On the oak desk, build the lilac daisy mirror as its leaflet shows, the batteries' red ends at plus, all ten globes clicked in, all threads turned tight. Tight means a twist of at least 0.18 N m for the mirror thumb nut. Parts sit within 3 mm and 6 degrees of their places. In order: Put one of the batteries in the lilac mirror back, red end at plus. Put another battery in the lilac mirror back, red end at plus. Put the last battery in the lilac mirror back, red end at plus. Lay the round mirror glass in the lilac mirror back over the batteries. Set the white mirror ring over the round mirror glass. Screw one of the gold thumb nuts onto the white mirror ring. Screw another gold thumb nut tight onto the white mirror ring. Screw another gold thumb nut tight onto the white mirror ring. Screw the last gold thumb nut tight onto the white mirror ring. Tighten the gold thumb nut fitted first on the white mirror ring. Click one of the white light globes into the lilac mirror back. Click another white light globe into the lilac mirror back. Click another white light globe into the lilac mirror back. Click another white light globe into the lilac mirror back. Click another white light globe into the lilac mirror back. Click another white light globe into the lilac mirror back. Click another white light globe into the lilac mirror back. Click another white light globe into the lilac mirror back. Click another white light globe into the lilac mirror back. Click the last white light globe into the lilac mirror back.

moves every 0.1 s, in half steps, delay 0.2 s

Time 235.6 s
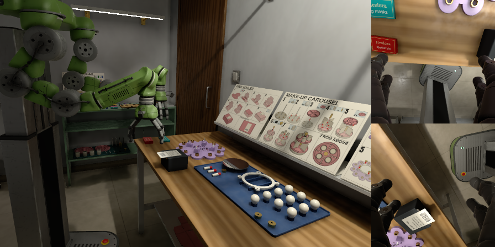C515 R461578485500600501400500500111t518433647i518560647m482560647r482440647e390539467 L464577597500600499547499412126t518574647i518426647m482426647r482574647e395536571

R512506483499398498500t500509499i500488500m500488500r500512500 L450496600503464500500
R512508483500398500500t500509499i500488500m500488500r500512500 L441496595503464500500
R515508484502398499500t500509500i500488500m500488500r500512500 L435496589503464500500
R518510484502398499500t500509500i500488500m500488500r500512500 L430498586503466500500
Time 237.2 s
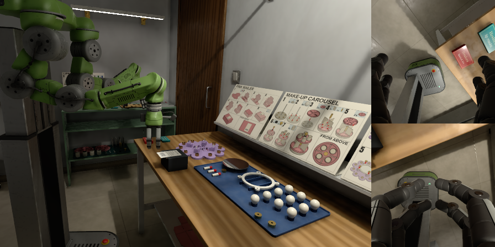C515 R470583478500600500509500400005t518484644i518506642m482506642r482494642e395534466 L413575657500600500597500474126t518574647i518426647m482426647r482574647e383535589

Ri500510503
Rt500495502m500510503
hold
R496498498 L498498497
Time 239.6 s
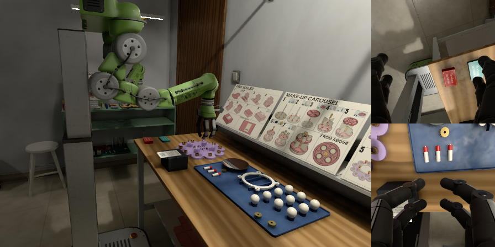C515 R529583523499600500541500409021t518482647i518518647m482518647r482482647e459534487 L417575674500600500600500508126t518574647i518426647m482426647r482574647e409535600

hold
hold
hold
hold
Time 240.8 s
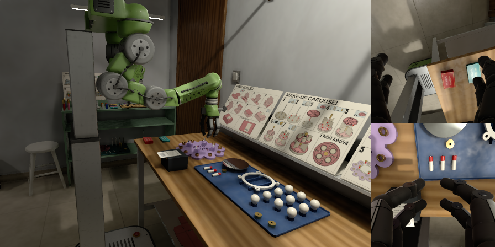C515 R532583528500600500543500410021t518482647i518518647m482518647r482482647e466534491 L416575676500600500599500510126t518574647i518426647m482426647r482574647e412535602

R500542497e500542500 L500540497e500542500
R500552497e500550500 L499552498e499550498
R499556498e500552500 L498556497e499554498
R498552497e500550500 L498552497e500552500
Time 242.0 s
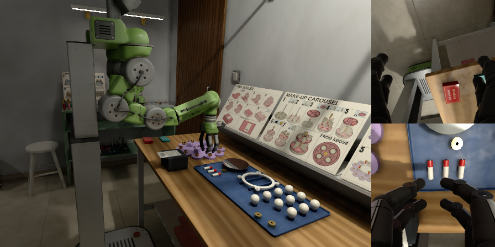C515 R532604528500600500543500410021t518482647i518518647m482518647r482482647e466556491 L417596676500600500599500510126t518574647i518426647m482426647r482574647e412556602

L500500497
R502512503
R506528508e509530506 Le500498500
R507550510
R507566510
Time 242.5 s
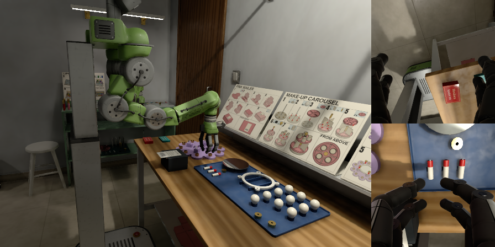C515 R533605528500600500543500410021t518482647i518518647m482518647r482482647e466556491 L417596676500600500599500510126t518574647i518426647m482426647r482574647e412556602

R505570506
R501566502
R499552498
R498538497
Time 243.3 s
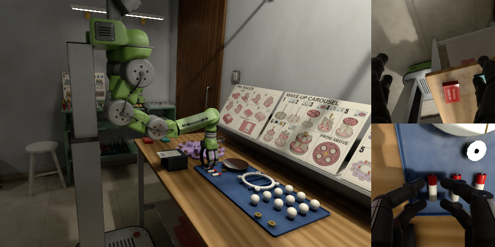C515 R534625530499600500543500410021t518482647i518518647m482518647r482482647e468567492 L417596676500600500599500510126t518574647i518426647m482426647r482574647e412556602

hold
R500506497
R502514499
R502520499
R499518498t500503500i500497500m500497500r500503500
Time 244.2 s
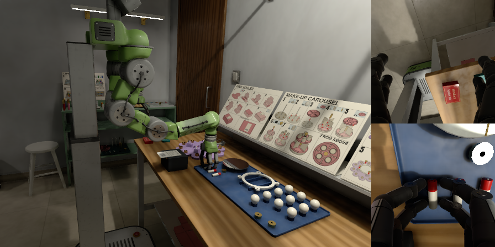C515 R535629531500600500543500410017t518484647i518517647m482516647r482484647e468569492 L417596676500600500599500510126t518574647i518426647m482426647r482574647e412556602

Rt500502500i500499500m500499500r500501500
Rt500504497i500493497m500494497r500505497
Rt500507496i500488495m500489495r500510495
R498502497t500510495i500485494m500486494r500514494
R498486497i500487495r500513495
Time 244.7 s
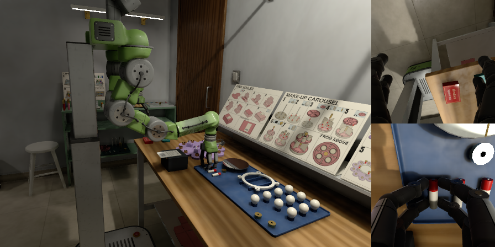C515 R535629531500600500543500410011t518487647i518514647m482514647r482487647e468569492 L417596676500600500599500510126t518574647i518426647m482426647r482574647e412556602

R498466497500502500500
R498436507500520500500
R494418522500544500500
R491420547500564500500
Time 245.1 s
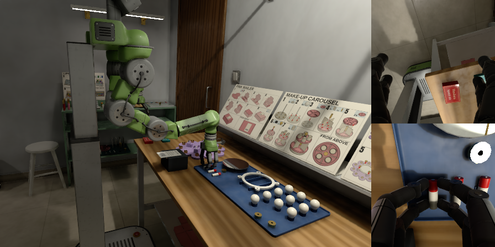C515 R534627530500600500543500410009t518488646i518513646m482513646r482488646e468568492 L417596676500600500599500510126t518574647i518426647m482426647r482574647e412556602

R487436572500574500500
R484458592498574501500
R482476602500570503500
R480490606501566502500
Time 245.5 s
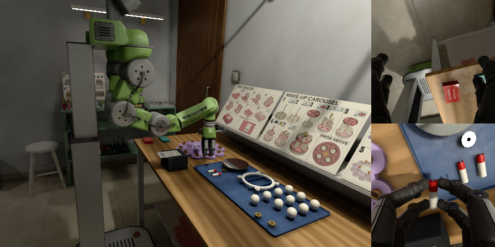C515 R533611540501600500504500400009t518488646i518513646m482513646r482488646e470564496 L417596676500600500599500510126t518574647i518426647m482426647r482574647e412556602

R478496604502564499500
R480498603502564499500
R482498602502562499500
R482500602503562500500
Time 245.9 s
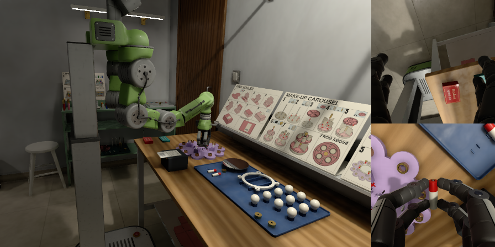C515 R529609561500600499457499410009t518488646i518513646m482513646r482488646e476563508 L417596676500600500599500510126t518574647i518426647m482426647r482574647e412556602

R482502599504560499500
R483506593503556498500
R483512583502550499500
R486518561503536500500
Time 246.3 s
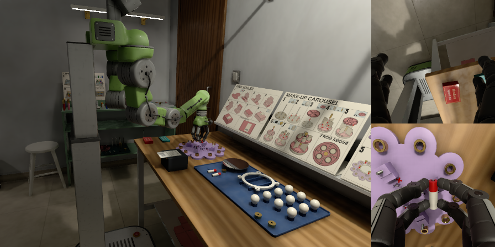C515 R525609583500600499423499437009t518488646i518513646m482513646r482488646e481562522 L417596676500600500599500510126t518574647i518426647m482426647r482574647e412556602

R492520536504522499500
R498516514504512499500
R500506503
R499500498
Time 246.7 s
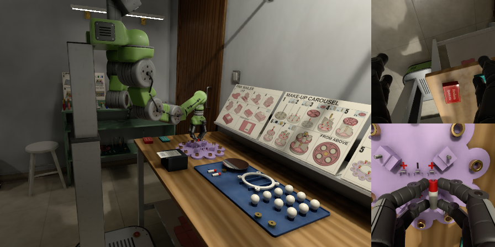C515 R522612597500600499408499460009t518488646i518513646m482513646r482488646e482561532 L417596676500600500599500510126t518574647i518426647m482426647r482574647e412556602

R499500498
hold
hold
R499514496
R499532496500498500500
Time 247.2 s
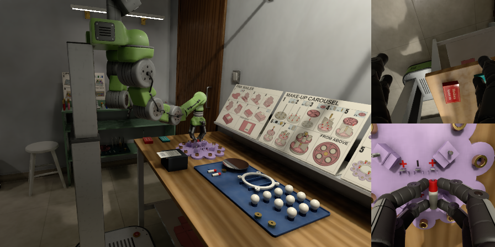C515 R522613598500600500408500462009t518488646i518513646m482513646r482488646e482561532 L417596676500600500599500510126t518574647i518426647m482426647r482574647e412556602

R499544496
R500542497
R500534497502498499500
R499524498
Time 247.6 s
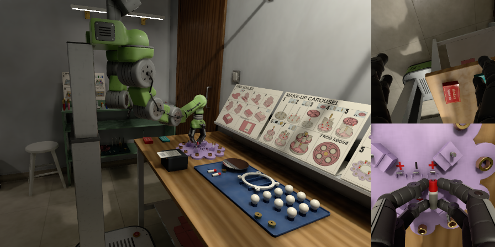C515 R522619597500600500408500461009t518488646i518513646m482513646r482488646e482563532 L417596676500600500599500510126t518574647i518426647m482426647r482574647e412556602

R497512500
R498504501t500507497i500490496m500490496r500509496
Rt500502499i500497499m500497499r500503499
Rt500499500i500501500m500501500r500499500
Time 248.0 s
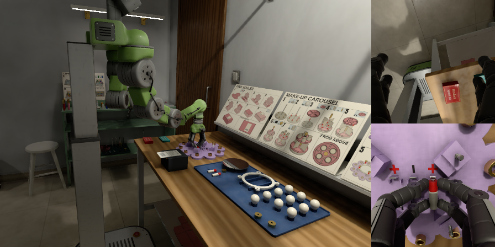C515 R522625598500600500408500460009t518488646i518513646m482513646r482488646e482565532 L417596676500600500599500510126t518574647i518426647m482426647r482574647e412556602

Rt500499500i500501500m500501500r500499500
Rt500498500i500502500m500502500r500498500
hold
hold
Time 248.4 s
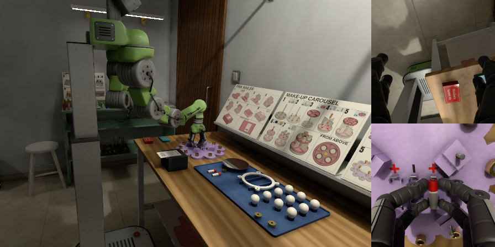C515 R523625598500600500408500460012t518486646i518515647m482514646r482486646e482565532 L417596676500600500599500510126t518574647i518426647m482426647r482574647e412556602

hold
hold
hold
R498480497
R498456494500496500500t500497500i500502500m500502500r500498500
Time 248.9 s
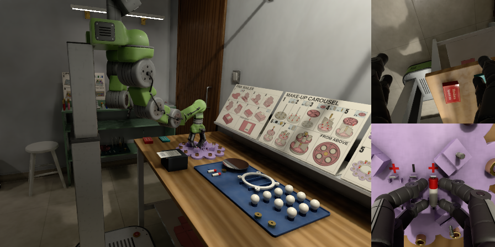C515 R522625598500600500408500460015t518485646i518516647m482515646r482485646e482565532 L417596676500600500599500510126t518574647i518426647m482426647r482574647e412556602

R503432480500478500500
R509422458500458500500i500502500m500502500r500497500
R515436426500440500500t500499500
R520458400497432500500i500501500m500501500
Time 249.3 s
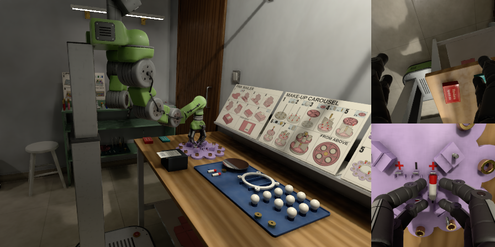C515 R523618597500600501411500455018t518483646i518517647m482517646r482484646e482564531 L417596676500600500599500510126t518574647i518426647m482426647r482574647e412556602

R523480388497432500500
R523490385498434501500
R525498384498436501500
R525500384497436500500
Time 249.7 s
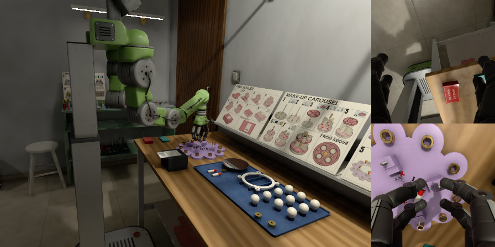C515 R526608579501600501439501421020t518482646i518518647m482518646r482482646e480563519 L417596676500600500599500510126t518574647i518426647m482426647r482574647e412556602

R523500385497436500500
R522500383497438500500
R524502382497438500500
R524506382497438500500
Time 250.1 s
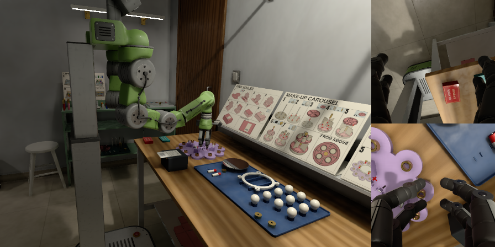C515 R531607556500600501479501402020t518482646i518518647m482518647r482482646e476564505 L417596676500600500599500510126t518574647i518426647m482426647r482574647e412556602

R523516385497438500500
R522528393497442500500
R517550420498456501500
R510566450498474501500
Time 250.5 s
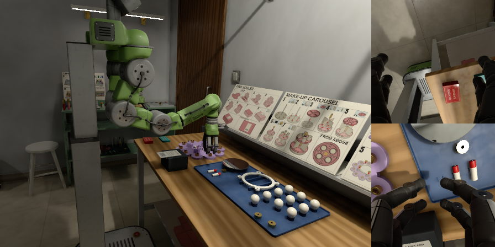C515 R536609533500600501523501403020t518482646i518518647m482518647r482482646e471562494 L417596676500600500599500510126t518574647i518426647m482426647r482574647e412556602

R503564478497488500500
R501548492499496498500
R499528498
R498514497
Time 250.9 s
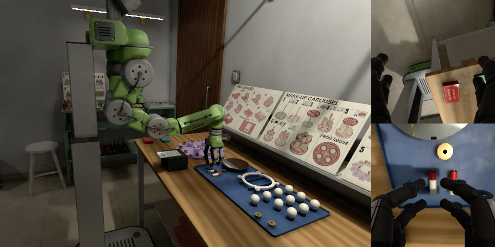C515 R539620521499600500544500410020t518482646i518518647m482518647r482482646e469566490 L417596676500600500599500510126t518574647i518426647m482426647r482574647e412556602

hold
hold
hold
R501508502
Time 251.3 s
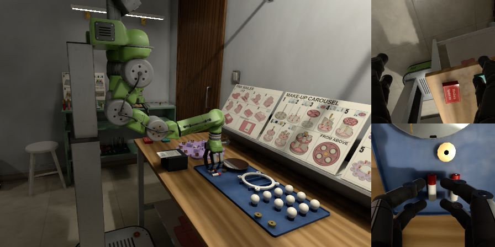C515 R539624521500600500544500410020t518482646i518518647m482518647r482482646e468568490 L417596676500600500599500510126t518574647i518426647m482426647r482574647e412556602

R501518502
R501524502
R500522500t500502500i500497500m500497500r500502500
R499516498t500505500i500495500m500495500r500504500
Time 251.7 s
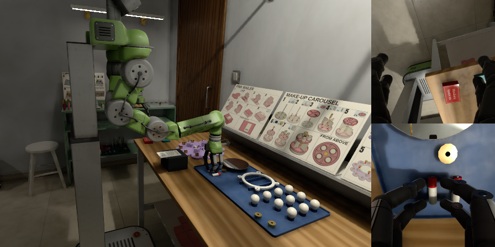C515 R539627521500600500544500410020t518482646i518518647m482518647r482482646e469568490 L417596676500600500599500510126t518574647i518426647m482426647r482574647e412556602

Ri500495500
Rt500505500i500495500m500495500r500504500
Rt500502500i500495500m500495500r500504500
Rt500499500i500499500m500495500r500499500
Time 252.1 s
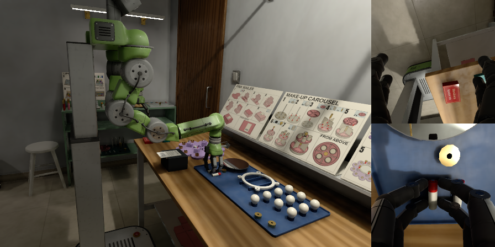C515 R539629522500600500544500410012t518486647i518515647m482514647r482485646e469570490 L417596676500600500599500510126t518574647i518426647m482426647r482574647e412556602

Rt500503499i500496499m500497499r500503499
Rt500507497i500491496m500492496r500509496
Rt500511495i500487494m500488494r500514494
Rt500510496
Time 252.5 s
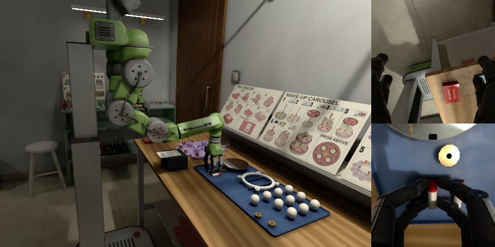C515 R539629522500600500544500410011t518486647i518513647m482512647r482485647e469570490 L417596676500600500599500510126t518574647i518426647m482426647r482574647e412556602

R496498498i500487495
R498482497
R500458500500504500500
R501430512500522500500
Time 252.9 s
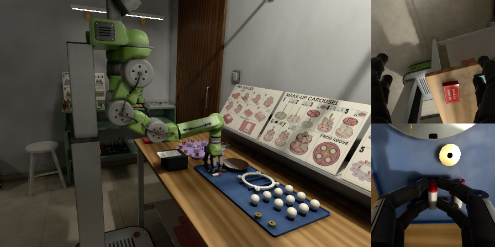C515 R539629522500600500544500410009t518488646i518513646m482511646r482486646e469570490 L417596676500600500599500510126t518574647i518426647m482426647r482574647e412556602

R498416527500542500500
R498420557500558500500
R496438584500566500500
R497462602501566502500
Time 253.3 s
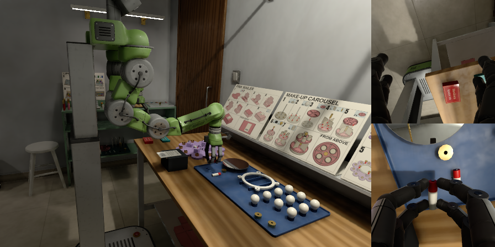C515 R539615525500600500525500403009t518488646i518513646m482511646r482486646e470566491 L417596676500600500599500510126t518574647i518426647m482426647r482574647e412556602

R496480608501562502500
R496490611501560502500
R494496612500558500500
R494498612502556499500
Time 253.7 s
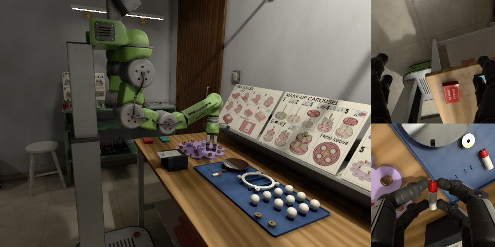C515 R538608547500600499480499402009t518488646i518513646m482511646r482486646e477563501 L417596676500600500599500510126t518574647i518426647m482426647r482574647e412556602

R496498611502556499500
R496498611503556498500
R496500611503554498500
R496504608503554498500
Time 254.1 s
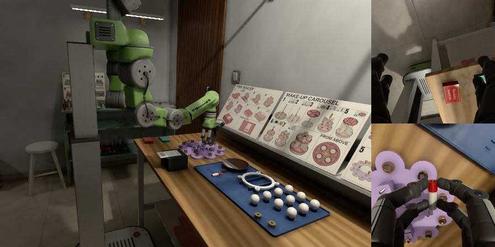C515 R537608570500600499442499418009t518488646i518513646m482511646r482486646e484562515 L417596676500600500599500510126t518574647i518426647m482426647r482574647e412556602

R496508604503552500500
R495518596504548499500
R496530584503542498500
R498536554503528498500
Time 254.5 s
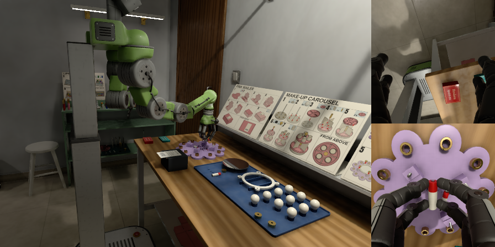C515 R536610593499600498416498445009t518488646i518513646m482511646r482486646e489557531 L417596676500600500599500510126t518574647i518426647m482426647r482574647e412556602

R500534527504516499500
R499524508
R498512501
R499504498502500499500
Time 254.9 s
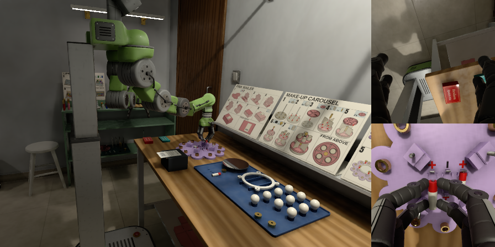C515 R536617603499600499408499462009t518488646i518513646m482511646r482486646e492552540 L417596676500600500599500510126t518574647i518426647m482426647r482574647e412556602

hold
hold
hold
R501508494502496499500
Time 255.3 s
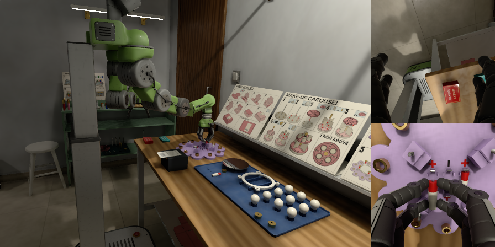C515 R536618604500600500407500462009t518488646i518513646m482511646r482486646e492553540 L417596676500600500599500510126t518574647i518426647m482426647r482574647e412556602

R501518492502494499500
R498526491500494500500
R499524496
R499520496500498500500
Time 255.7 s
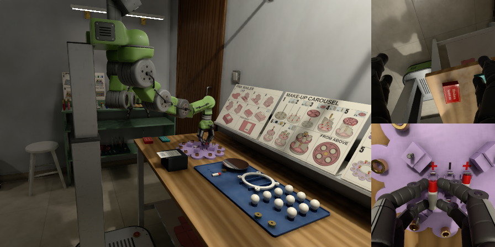C515 R536620603500600500409500459009t518488646i518513646m482511646r482486646e492554540 L417596676500600500599500510126t518574647i518426647m482426647r482574647e412556602

R498516497
R499510498
R498502501t500507497i500490496m500491496r500509497
R497500500t500502499i500496499m500497499r500503499
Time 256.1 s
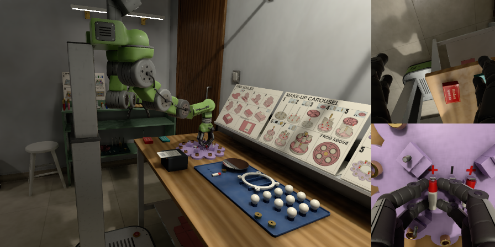C515 R536625603500600500409500458009t518488646i518513646m482511646r482486645e492554540 L417596676500600500599500510126t518574647i518426647m482426647r482574647e412556602

Rt500499500i500501500m500501500r500499500
Rt500499500m500501500r500499500
Rt500498500i500502500m500502500r500498500
hold
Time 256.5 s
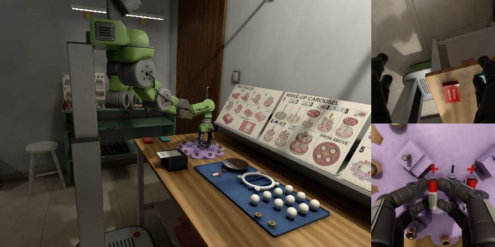C515 R536625603500600500409500458012t518486646i518514647m482513646r482485646e492554540 L417596676500600500599500510126t518574647i518426647m482426647r482574647e412556602

hold
Rr500501500
Ri500501500m500501500
Rt500499500m500502500r500501500
Ri500501500
Rr500499500
